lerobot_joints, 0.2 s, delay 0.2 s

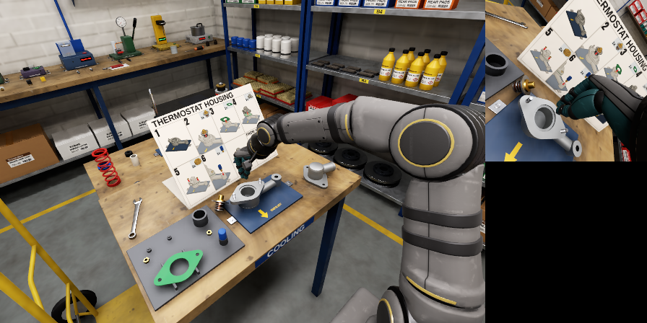R joints 53 23 47 100 -20 27 2, 556 -81 113, 0 0 -100, 100 -1 0, 0, tips 13 35 105, 18 44 106, 4 43 106. Torso joints 512. Base. Camera 96 263 583, 65 -48 -59, -63 -78 -6
{"j1.pos": 52.8, "j2.pos": 23.5, "j3.pos": 47.3, "j4.pos": 100.5, "j5.pos": -19.9, "j6.pos": 27.3, "j7.pos": 1.8, "grip.pos": 0, "thumb_x.pos": 12.6, "thumb_y.pos": 34.8, "thumb_z.pos": 104.8, "index_x.pos": 17.7, "index_y.pos": 44.2, "index_z.pos": 106.0, "middle_x.pos": 3.7, "middle_y.pos": 43.1, "middle_z.pos": 105.7, "t1.pos": 512.1, "forward.pos": 0.0, "left.pos": 0.0, "turn_left.pos": 0.0}

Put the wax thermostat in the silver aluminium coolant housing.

{"j1.pos": 50.8, "j2.pos": 28.8, "j3.pos": 47.7, "j4.pos": 95.5, "j5.pos": -19.7, "j6.pos": 30.2, "j7.pos": 0.3, "grip.pos": 23, "thumb_x.pos": 12.7, "thumb_y.pos": 21.1, "thumb_z.pos": 104.1, "index_x.pos": 18.9, "index_y.pos": 58.1, "index_z.pos": 105.8, "middle_x.pos": 3.7, "middle_y.pos": 54.3, "middle_z.pos": 104.7, "t1.pos": 512.0, "forward.pos": 0.0, "left.pos": 0.0, "turn_left.pos": 0.0}
